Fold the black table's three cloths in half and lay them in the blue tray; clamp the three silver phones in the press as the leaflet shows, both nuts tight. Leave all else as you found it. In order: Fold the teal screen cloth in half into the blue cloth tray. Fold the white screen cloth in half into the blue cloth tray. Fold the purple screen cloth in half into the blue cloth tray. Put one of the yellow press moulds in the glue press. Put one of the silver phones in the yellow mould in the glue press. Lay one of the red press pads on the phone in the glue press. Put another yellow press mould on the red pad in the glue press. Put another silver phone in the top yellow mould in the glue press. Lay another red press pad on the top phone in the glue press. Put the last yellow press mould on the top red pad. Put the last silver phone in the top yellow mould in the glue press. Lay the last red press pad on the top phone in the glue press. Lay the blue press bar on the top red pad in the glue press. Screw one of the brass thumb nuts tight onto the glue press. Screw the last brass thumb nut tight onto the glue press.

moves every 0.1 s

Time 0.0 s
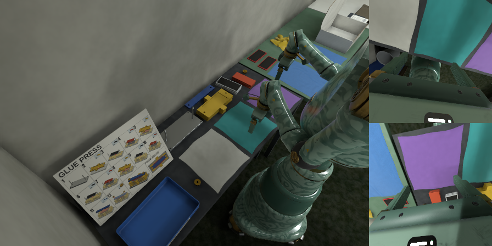C553 R634704485500600499436500423110e671657424 L587710410499600501564500577110e600657338

R500500500500500500495 L500500500500500500495
R497499496500496500500 L498498501500505500500
R492498491500489500496 L496496502500512500496
R489497487500485500500 L494496502500517500500
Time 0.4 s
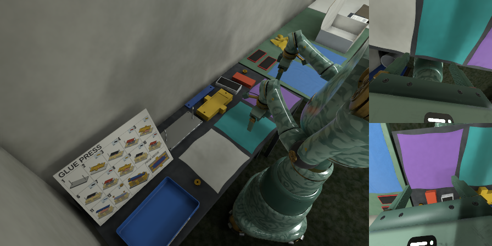C553 R632704483500600499445500417101e672657424 L586709411499600501573500568101e598657339

R488497486500484500495 L493496502500518500495
R488498486500484500500 L493495502500518500500
R489498487500484500496e506500501 L494495503500517500496
R489497487500485500500e506500503 L494495502500517500500
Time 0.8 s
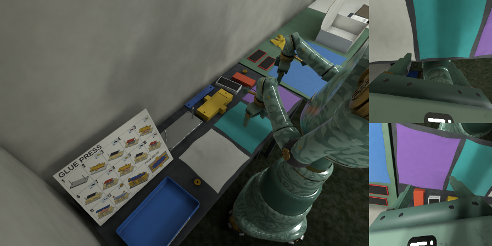C553 R627703477501600500467500406092e673658423 L583707412499600501589500546092e592656339

R489497487500485500495e504500502 L493495502500518500495
R488497486500484500500e503500501 L493495503500518499500
R488497486500484500496e502500502 L493495503500518499495
R489498487499484501500e502500503 L494496502500517500500
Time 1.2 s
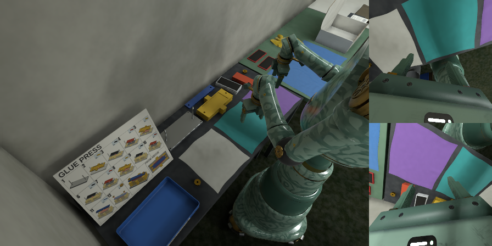C553 R621702471501600500491500400083e675658424 L580705413500600501598500519082e586655340

R489498487499484501495 L494496503500517500496
R488497487500485500500 L494495503500518500500
R488497487500485500495 L493495502500518500495
R488497486500484500500 L493495502500517500500
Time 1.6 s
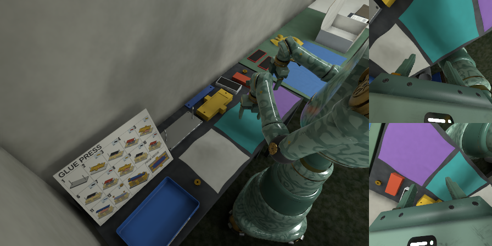C553 R616701465500600500515500401073e675657425 L577703415500600501600500492073e581653342

R488497486500484500496 L493495503500517500496
R489497487500485500500e500500506 L494495503500518500500
R489498487500485500495e499499507 L494495502500518500495
R488498487500484500500e498499505 L493495502500517500500
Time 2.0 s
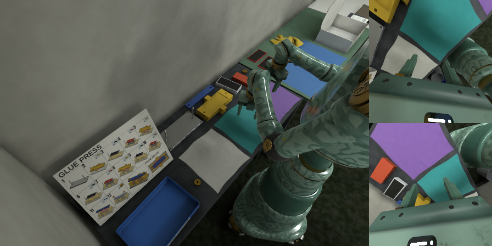C553 R611700459501600500538500408064e674657427 L574701416500600501594501465064e576652343

R488497486500484501496e497499505 L494496503500517499496
R488497486499484501500e496499505 L494496503500518500500
R489497487499484500495 L494495502500518500495
R489497487500484500500 L493494502500518500500
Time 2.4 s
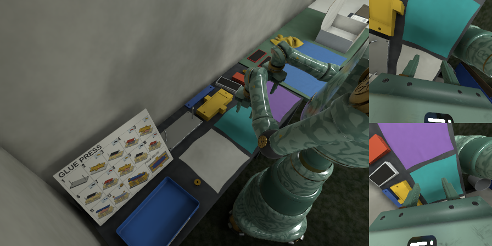C553 R605699453500600500560500420055e673657430 L571699417500600500580500440055e572649344

R488497486500485500500 L494495503500517500500
R491498489500489500500 L495497502500512500500
L498499500500505500500
L500499500500501500500
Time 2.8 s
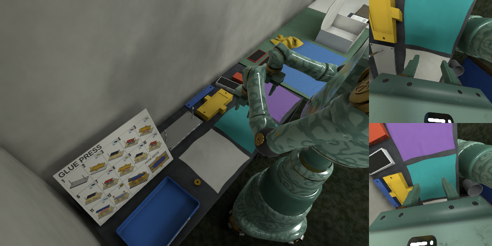C553 R602698450500600500570500429055e671656431 L569698418500600500570500429055e569648345

hold
hold
R500502500 L500502500
R500507500e501507502 L500507500e495505500
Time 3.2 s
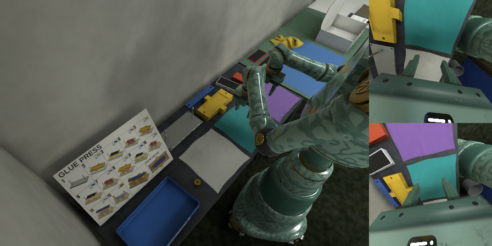C553 R602699450500600500570500429055e671656430 L570699418500600500570500429055e569648345

R500513500e501514503 L500513500e492511500
R500518500e500519501 L500518500e493516500
R500523500e500521497 L500523500e495518500
R501525500e500521497 L500525499e496519500
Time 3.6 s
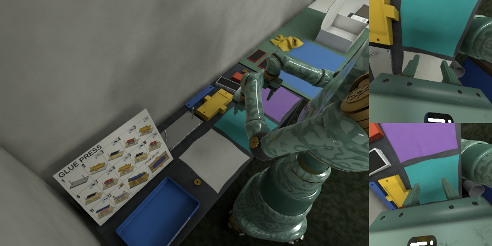C553 R602708450500600500570500429055e671664430 L569708418500600500570500429055e566654345

R501522500e500521499 L500522499e496519500
R500519499e500520500 L501519500e496519501
R500519499e500520500 L501519500e496519501
R500520500e500520501 L500519500e496519501
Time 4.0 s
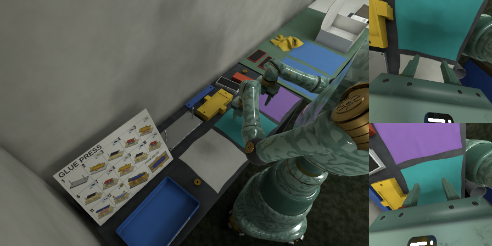C553 R602718450500600500570500429055e671673430 L570718418500600500570500429055e564663345

R500520500e500520501 L500520500e496519501
R500519500e500520501 L500519500e496519501
R501518500e500520501 L500518500e495519501
R501519500e500520501 L500519500e495519501
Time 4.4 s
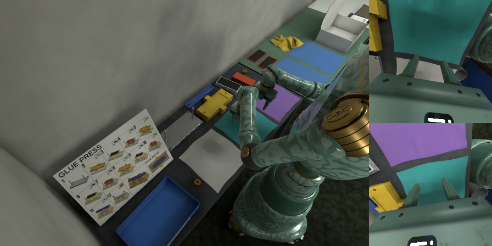C553 R602726450500600500570500428055e671682430 L570726418500600500570500429055e562671345

R500520500e500520501 L500520499e495519501
R500518500e500520502 L500518499e494518501
R500517500e500520503 L500517500e493517501
R500514500e500520505 L500514500e491516502
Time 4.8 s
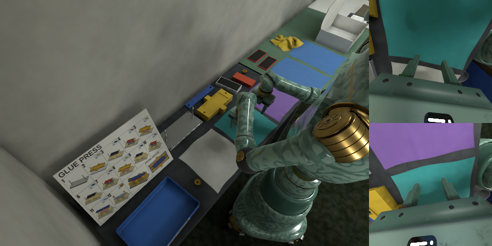C553 R602735450500600500570500428055e671691431 L569735418500600500570500429055e560679346

R500507500e500514505 L500507500e492510502
Le495502501
hold
hold
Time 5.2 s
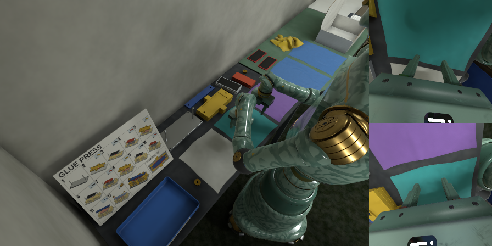C553 R602735450500600500570500429055e671695432 L569735418500600500570500429055e557682346

hold
hold
R501508499 L500507501
R501516498 L499514501
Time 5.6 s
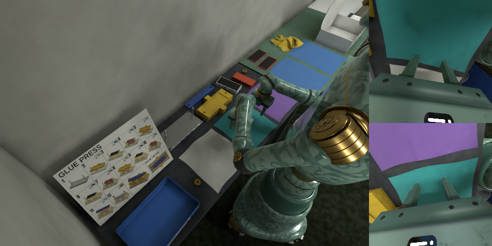C553 R603738450500600500570500429055e671695431 L569738418500600500570500429055e558682346

R501518498 L499516501
R501517498 L499515501
R501512499 L500511501
R501506500 L500506501
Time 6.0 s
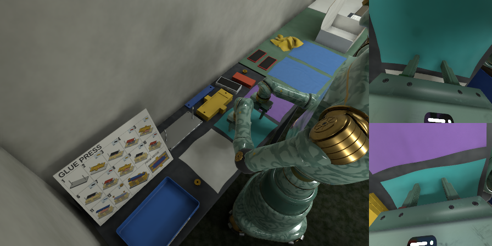C553 R603744449500600500570500428055e671695426 L569743419500600500570500429055e559683347

R501504500 L501503500
R500504500 L500503499
R500503500 L500504499
R500503499 L500504500
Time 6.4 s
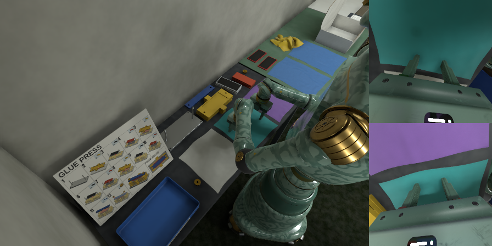C553 R603746449500600500570500429055e670695425 L569744419500600501570501429055e560683347

hold
hold
R500503500500500500490 L500504500500500499490
R500503500500500501490 L500504500500500499490
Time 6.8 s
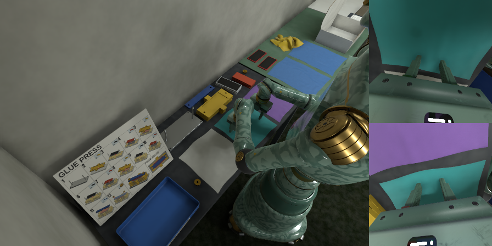C553 R603746449501600500570500429046e670695425 L569744419500600501570501429046e560683347

hold
L500503499499500500500
R499503501500500500490 L500503499499500500490
R499503501501500500490 L500503499499500499490
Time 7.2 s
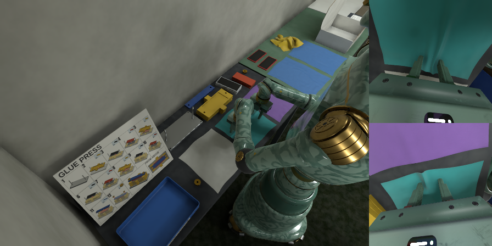C553 R603746449500600499570499429038e670695425 L569744419499600501570501429037e560683347

hold
R500503500500500501503 L501503499500500500503
R500503500500500501493 L501503499500500500493
R501503499500500500490
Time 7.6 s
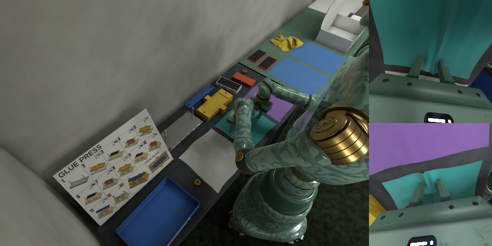C553 R603746449500600499570500429030e670695425 L569744419499600501570501428030e560683347

L501503499499500499490
L500503499
R499503501501500500490 L500503499500499500491
R500503501501500500490
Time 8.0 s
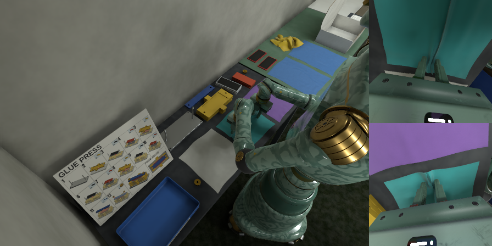C553 R603746449501600500570500428021e670695425 L569744419499600501570501429021e560683347

R500502501500500501492 L501503499499500499492
Re502500502
L500503499
R499502501501500500493 L500503499500500500493
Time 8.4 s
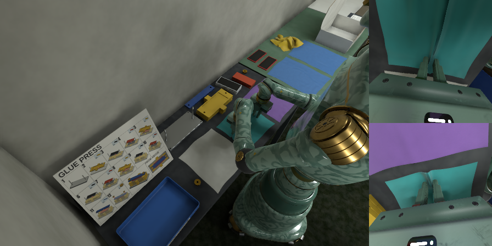C553 R603746449500600500570500429005e671695425 L569744419500600500570501429005e560683347

R499502501501500500493 L500503499500500500493
R500502501500500500504 L500503499499500499504
R500502501500500500495 L500503499499500499495
hold
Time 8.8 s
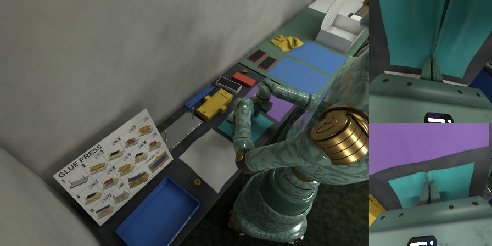C553 R603746449500600500570500429003e671695426 L569744419500600500570500429003e560683347

hold
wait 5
R500495501 L500496499
R500488501 L500488499
R501481500 L499481500
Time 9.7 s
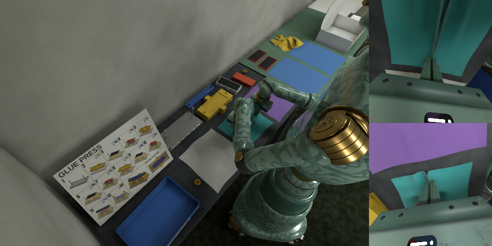C553 R603743449500600500570500429003e671695427 L569742419500600500570500429003e559683347

R501478500 L500477500
R501475500 L500475500
R500473501e500496525 L500474500
R500472500e499495530 L500472500
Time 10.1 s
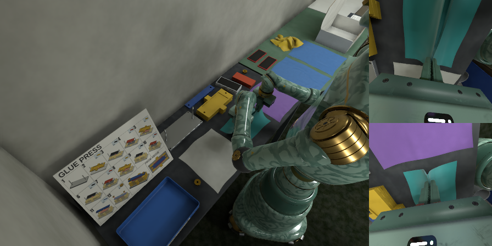C553 R603732449500600500570501429003e671694434 L569731419500600500570500429003e556680347

R501470500 L500470500
R501470500 L500470500
R500470500 L500471500
R500471501 L500472500
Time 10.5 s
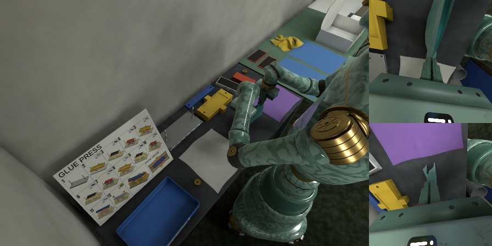C553 R603719449500600501570501429003e670691448 L569718419500600500570500429003e551676349

R500472501 L500472500
R500474500 L499474500e488486507
R501476500 L499477500
R501479500 L500480500
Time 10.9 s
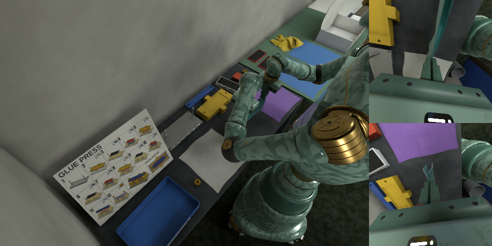C553 R603708449500600501570501429003e667682465 L569706419500600500570500429003e545670352

R501483500 L500484500
R501491500 L500491500
hold
hold
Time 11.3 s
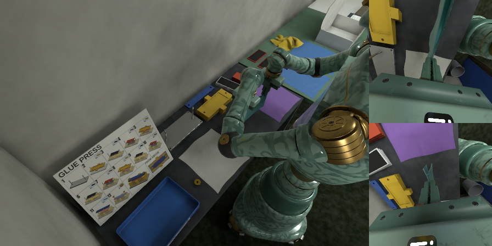C553 R603703449500600500570500429003e666678470 L569702419500600500570500428003e542666354

hold
hold
hold
hold
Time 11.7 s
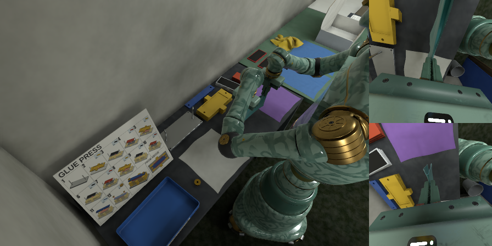C553 R603703449500600500570500429003e666678470 L569702419500600500570500428003e542666354

hold
hold
hold
hold
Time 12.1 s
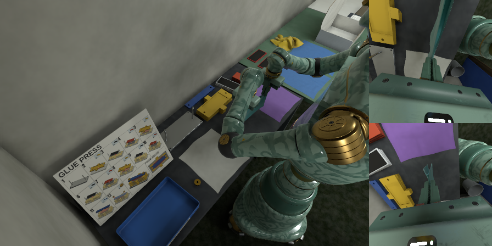C553 R603703449500600500570500429003e666678470 L569702419500600500570500428003e542666354

L500499499
hold
hold
hold
hold
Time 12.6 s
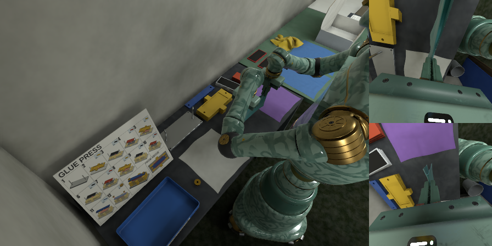C553 R603703449500600500570500429003e666678470 L569702419500600500570500428003e542666354

B501502502
B503509511
B507520525
R498499498 B511532539
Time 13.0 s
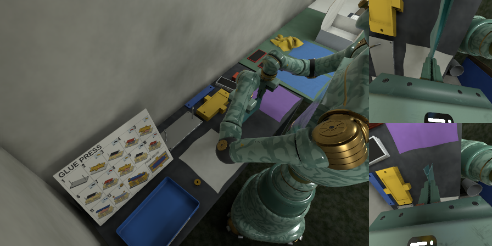C553 R593703444500600500574500432003e658678468 L561702411500600500574500432003e539666347

B514543552
L498500498 B516550561
B518555567
B518558570
